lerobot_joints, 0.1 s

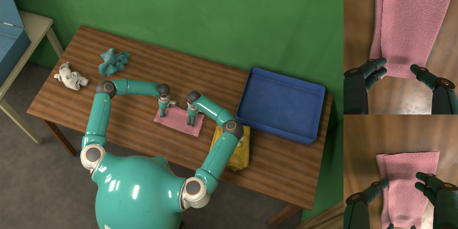R joints 102 39 -94 81 -85 70 59, 536 -74 58, 2 0 -100, -100 -5 -2, 54, tips 0 -33 146, 12 39 147, -12 37 147. L joints 108 41 -103 84 -79 63 -116, 528 90 55, 2 0 -100, -100 -5 -2, 48, tips 0 28 144, 12 -37 147, -12 -37 147. Torso joints 453. Base. Camera -292 -304 1775, 42 18 -89, 34 -94 -3
{"right_j1.pos": 102.3, "right_j2.pos": 39.4, "right_j3.pos": -93.6, "right_j4.pos": 80.7, "right_j5.pos": -85.0, "right_j6.pos": 69.6, "right_j7.pos": 59.2, "right_grip.pos": 43, "right_thumb_x.pos": 0.0, "right_thumb_y.pos": -32.9, "right_thumb_z.pos": 145.8, "right_index_x.pos": 11.5, "right_index_y.pos": 38.6, "right_index_z.pos": 147.4, "right_middle_x.pos": -11.5, "right_middle_y.pos": 37.3, "right_middle_z.pos": 147.4, "left_j1.pos": 107.7, "left_j2.pos": 41.4, "left_j3.pos": -103.3, "left_j4.pos": 84.1, "left_j5.pos": -79.3, "left_j6.pos": 63.1, "left_j7.pos": -115.7, "left_grip.pos": 38, "left_thumb_x.pos": 0.0, "left_thumb_y.pos": 28.0, "left_thumb_z.pos": 144.2, "left_index_x.pos": 11.5, "left_index_y.pos": -36.9, "left_index_z.pos": 147.3, "left_middle_x.pos": -11.5, "left_middle_y.pos": -36.6, "left_middle_z.pos": 147.0, "t1.pos": 452.7, "forward.pos": 0.0, "left.pos": 0.0, "turn_left.pos": 0.0}

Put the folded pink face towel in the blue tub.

{"right_j1.pos": 101.8, "right_j2.pos": 41.1, "right_j3.pos": -93.1, "right_j4.pos": 82.7, "right_j5.pos": -85.9, "right_j6.pos": 68.5, "right_j7.pos": 51.2, "right_grip.pos": 52, "right_thumb_x.pos": 0.0, "right_thumb_y.pos": -42.9, "right_thumb_z.pos": 145.8, "right_index_x.pos": 11.5, "right_index_y.pos": 33.6, "right_index_z.pos": 146.4, "right_middle_x.pos": -11.5, "right_middle_y.pos": 34.3, "right_middle_z.pos": 146.4, "left_j1.pos": 107.5, "left_j2.pos": 42.0, "left_j3.pos": -103.1, "left_j4.pos": 83.5, "left_j5.pos": -77.9, "left_j6.pos": 63.2, "left_j7.pos": -108.9, "left_grip.pos": 47, "left_thumb_x.pos": 0.0, "left_thumb_y.pos": 40.0, "left_thumb_z.pos": 145.2, "left_index_x.pos": 11.5, "left_index_y.pos": -31.9, "left_index_z.pos": 146.3, "left_middle_x.pos": -11.5, "left_middle_y.pos": -31.6, "left_middle_z.pos": 146.0, "t1.pos": 452.5, "forward.pos": 0.0, "left.pos": 0.1, "turn_left.pos": 0.0}
